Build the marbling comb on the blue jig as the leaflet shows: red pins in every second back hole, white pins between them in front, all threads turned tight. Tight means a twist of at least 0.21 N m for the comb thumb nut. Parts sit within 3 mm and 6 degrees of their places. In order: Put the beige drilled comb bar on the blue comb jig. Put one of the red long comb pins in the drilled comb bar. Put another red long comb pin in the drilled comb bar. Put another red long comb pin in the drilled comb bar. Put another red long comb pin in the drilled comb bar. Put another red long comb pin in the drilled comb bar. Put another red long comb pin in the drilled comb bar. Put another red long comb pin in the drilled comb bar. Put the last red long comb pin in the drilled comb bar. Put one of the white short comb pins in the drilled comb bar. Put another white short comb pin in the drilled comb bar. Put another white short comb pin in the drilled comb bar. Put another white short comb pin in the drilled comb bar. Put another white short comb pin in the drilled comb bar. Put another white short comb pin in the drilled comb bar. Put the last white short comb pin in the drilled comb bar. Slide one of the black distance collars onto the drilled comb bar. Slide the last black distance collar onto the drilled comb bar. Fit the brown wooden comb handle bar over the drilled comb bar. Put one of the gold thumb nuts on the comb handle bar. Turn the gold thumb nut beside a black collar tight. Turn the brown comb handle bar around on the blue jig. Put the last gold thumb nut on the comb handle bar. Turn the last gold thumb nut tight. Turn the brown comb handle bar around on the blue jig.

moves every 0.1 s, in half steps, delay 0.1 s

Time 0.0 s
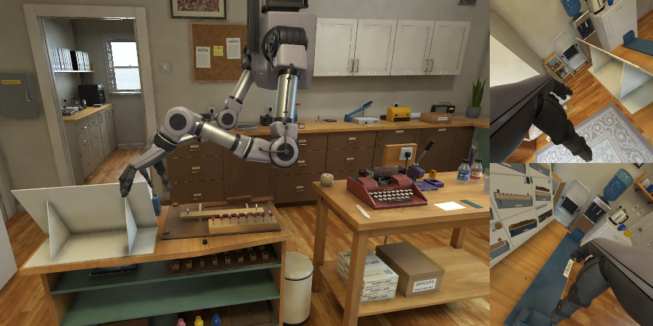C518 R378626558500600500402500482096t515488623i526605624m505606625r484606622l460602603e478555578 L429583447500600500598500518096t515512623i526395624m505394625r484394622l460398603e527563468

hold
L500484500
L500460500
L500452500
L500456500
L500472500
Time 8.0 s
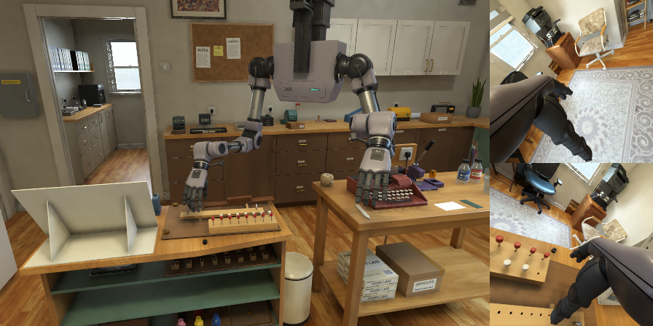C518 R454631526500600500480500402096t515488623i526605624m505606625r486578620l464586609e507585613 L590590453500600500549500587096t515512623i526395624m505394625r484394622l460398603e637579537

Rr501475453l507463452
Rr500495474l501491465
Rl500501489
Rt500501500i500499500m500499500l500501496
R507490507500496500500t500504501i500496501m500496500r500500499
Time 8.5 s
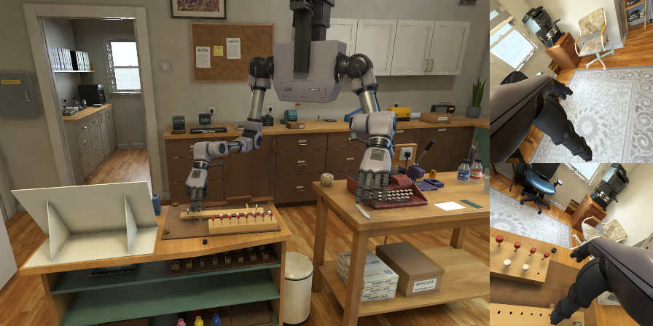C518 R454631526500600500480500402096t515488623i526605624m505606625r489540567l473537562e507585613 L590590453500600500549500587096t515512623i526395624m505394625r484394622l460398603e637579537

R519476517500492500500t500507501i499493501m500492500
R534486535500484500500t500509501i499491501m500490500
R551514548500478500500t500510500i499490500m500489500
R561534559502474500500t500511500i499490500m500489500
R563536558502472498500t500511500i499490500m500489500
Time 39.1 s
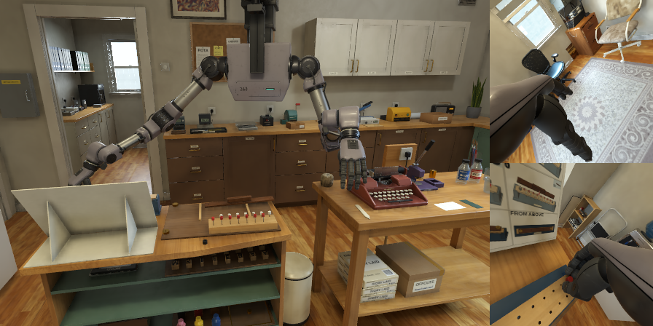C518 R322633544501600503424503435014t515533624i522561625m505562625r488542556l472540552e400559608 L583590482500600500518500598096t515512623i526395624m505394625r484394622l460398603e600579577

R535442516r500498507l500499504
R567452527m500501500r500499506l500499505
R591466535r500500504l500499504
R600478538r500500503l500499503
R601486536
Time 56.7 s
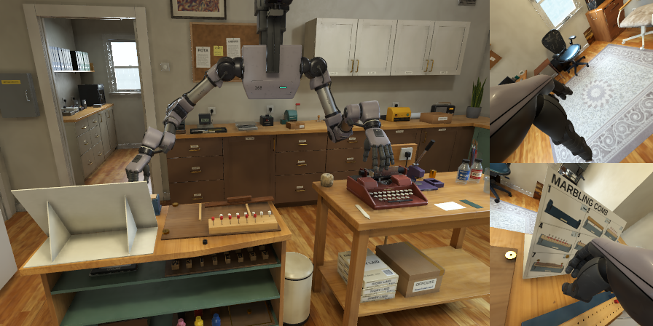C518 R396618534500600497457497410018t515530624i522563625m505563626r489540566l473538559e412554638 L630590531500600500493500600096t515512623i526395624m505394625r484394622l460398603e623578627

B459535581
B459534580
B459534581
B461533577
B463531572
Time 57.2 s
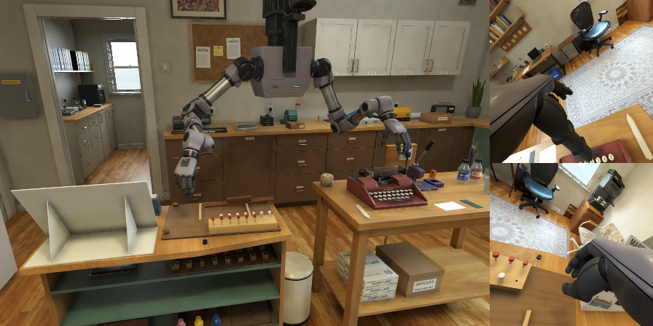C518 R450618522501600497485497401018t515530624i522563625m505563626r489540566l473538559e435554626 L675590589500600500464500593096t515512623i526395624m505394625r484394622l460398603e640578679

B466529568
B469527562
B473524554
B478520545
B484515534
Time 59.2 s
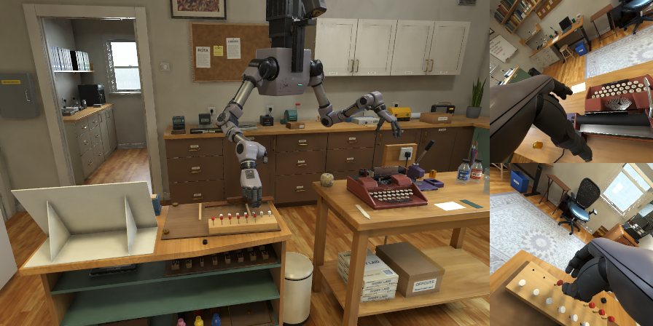C518 R510630519501600500518500402018t515530624i522563625m505563626r489540566l473538559e478565619 L702590662500600500436500577096t515512623i526395624m505394625r484394622l460398603e639579736

R498512500
R498504500
hold
hold
hold
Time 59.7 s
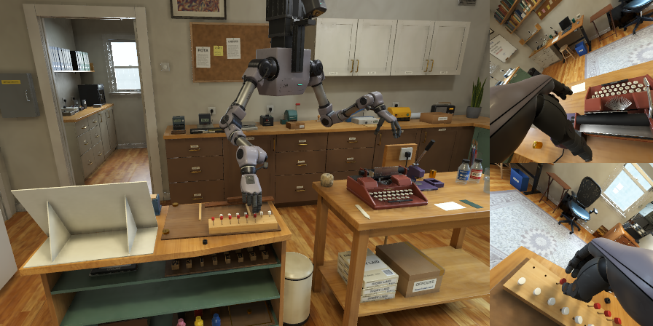C518 R510634519500600500518500402018t515530624i522563625m505563626r489540566l473538559e482567619 L702590662500600500436500577096t515512623i526395624m505394625r484394622l460398603e640579737

R500514500
R502526500t500501500i500499500m500497499
R502528500t500505500i500496500m500494500
R502522500
R500514500t500504500i500495500m500495500
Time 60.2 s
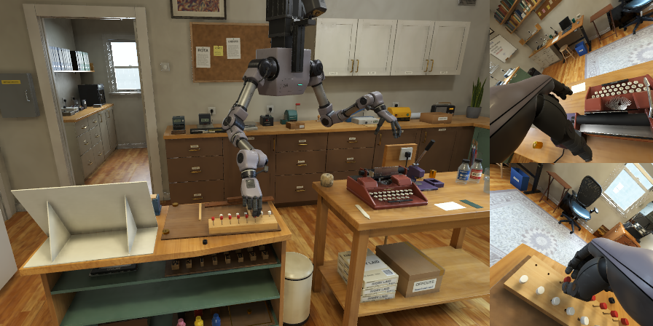C518 R510639519500600500518500402012t515533624i522561625m505559625r489540566l473538559e485568618 L702590662500600500436500577096t515512623i526395624m505394625r484394622l460398603e640579737

Rt500504500i500495500m500494500
Rt500504500i500495500m500494500
Rt500501500i500499500m500499500
Rt501506498i500498499m500499498
Rt502511496i500496498m500497497r500500497l500500498
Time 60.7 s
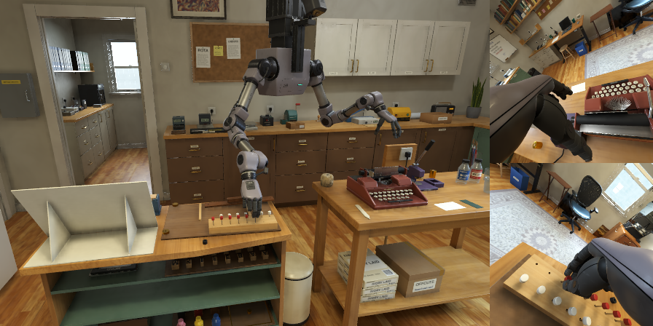C518 R510640518500600500518500402006t514535625i521557626m505555626r489540566l473538559e486569618 L701590662500600500436500577096t515512623i526395624m505394625r484394622l460398603e640579737

R500496500t502513495i499494497m500494496
R500476500i499493497r500500497l500500497
R500450498i499491497r500500497
R498424498m500495498l500500498
R500404498t501511497r500500497l500500498
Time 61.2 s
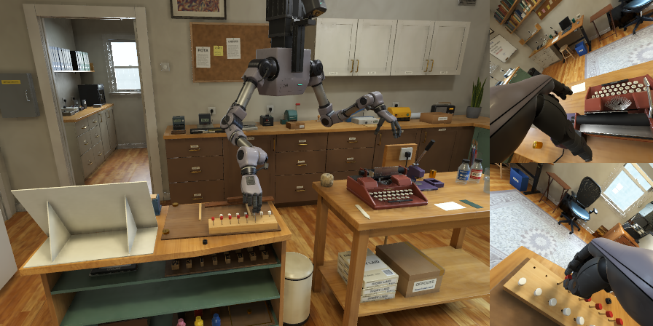C518 R510633518500600500518500402003t515537623i521558625m505553624r489540561l473538556e483567619 L702590663500600500436500577096t515512623i526395624m505394625r484394622l460398603e640579737

R498398500
R500396500r500501497l500501498
R500414500
R500440500r500501498l500501498
R500468502
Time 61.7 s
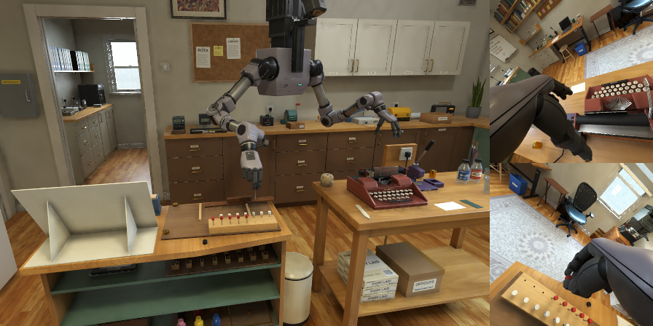C518 R510609518500600499518499402003t515537624i521557625m505553624r488541557l473538553e467553615 L701590662500600500436500577096t515512623i526395624m505394625r484394622l460398603e640578737

Rr500501499l500501498
hold
hold
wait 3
R500500498m500497499r500501499l500501500
hold
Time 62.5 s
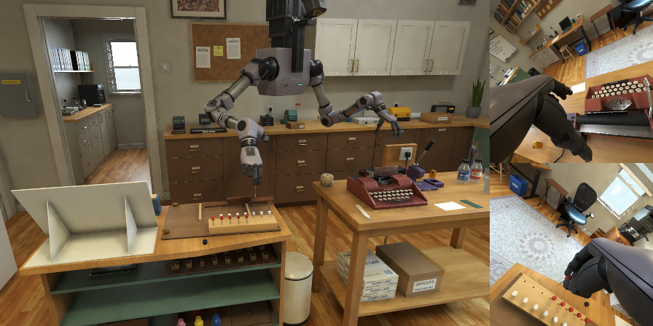C518 R510606518500600500518500402003t515537624i521557625m505553625r488542556l472540551e464549613 L701590662500600500436500577096t515512623i526395624m505394625r484394622l460398603e640579737

hold
hold
B501498497
B503493488
B507485476
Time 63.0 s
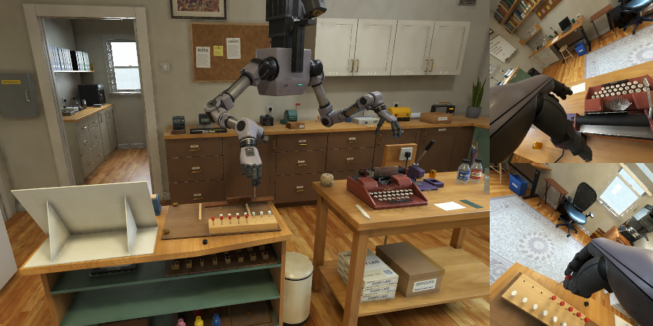C518 R508606518500600500517500401003t515537624i521557625m505554625r488543555l472540551e464549613 L701590661500600500437500578096t515512623i526395624m505394625r484394622l460398603e640579736

B510478463
B513470451
B515464442
B518459434
B519456428
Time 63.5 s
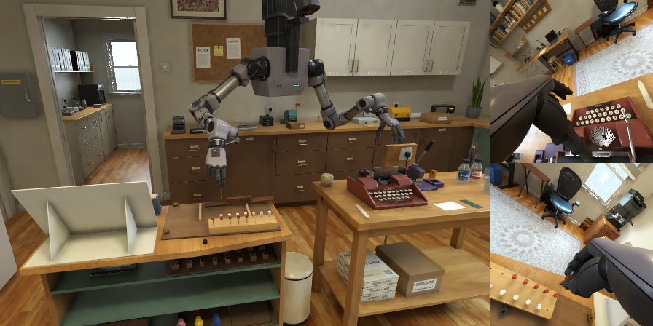C518 R471606515500600500500500400003t515537624i521557625m505554625r488543555l472540551e445549616 L685590623500600500451500587096t515512623i526395624m505394625r484394622l460398603e637579711

B519454425
B519452421
B519453423
B519454426
B517458432
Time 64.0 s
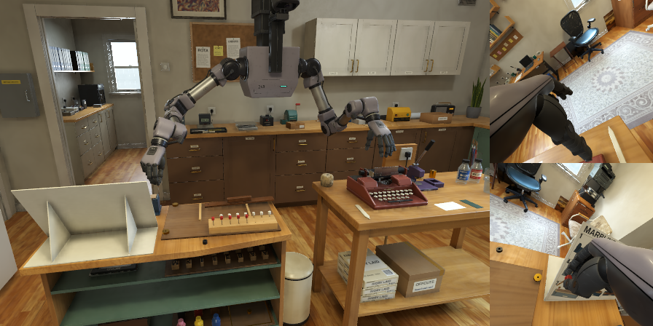C518 R407606523500600500472500404003t515537624i521557625m505554625r488543555l472540551e411549627 L643590567500600500477500597096t515512623i526395624m505394625r484394622l460398603e622579665

B516462438
B514468446
R502502502 B511474457
B508481469
B505490482
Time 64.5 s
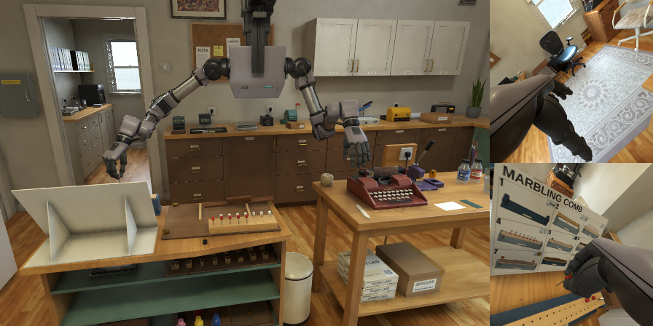C518 R365606540500600500454500411003t515537624i521557625m505554625r488543555l472540551e389548642 L605590536500600500497500600096t515512623i526395624m505394625r484394622l460398603e603579634

hold
hold
Rt500511496
hold
hold
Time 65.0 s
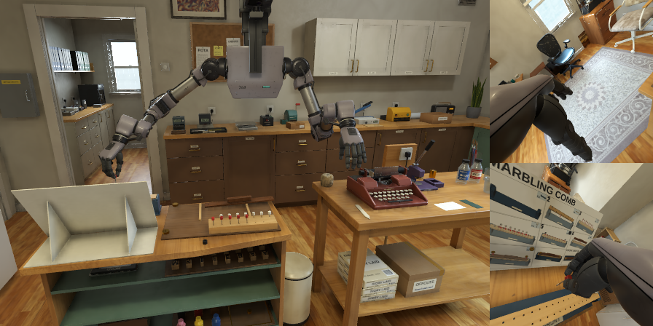C518 R362606542500600500452500412003t514537624i521557625m505554625r488543555l472540551e386549645 L602590534500600500499500600096t515512623i526395624m505394625r484394622l460398603e600579630

hold
R483490505
R463486508
R440504514500502500500
R426532519
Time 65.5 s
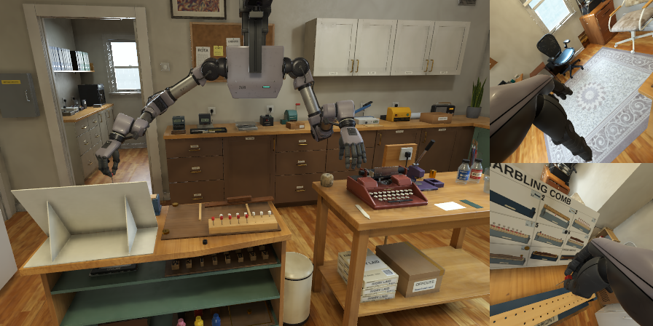C518 R356604543500600500452500412003t514537624i521557625m505554625r488543555l472540551e383545645 L601590534500600500499500600096t515512623i526395624m505394625r484394622l460398603e600578630

R424546519500502500500
R430548516
R453550512500502502500
R479546506
R494534501
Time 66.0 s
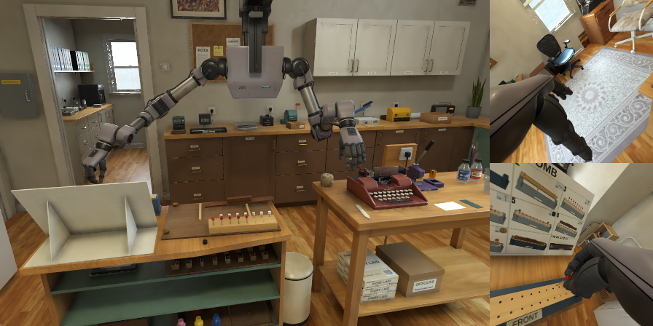C518 R340617548500600500450500413003t514537624i521557625m505554625r488543555l472540551e386548641 L601590534500600500499500600096t515512623i526395624m505394625r484394622l460398603e600579630

R498518500
R500510500
R500506500
R500506500t502511497i499491497
hold
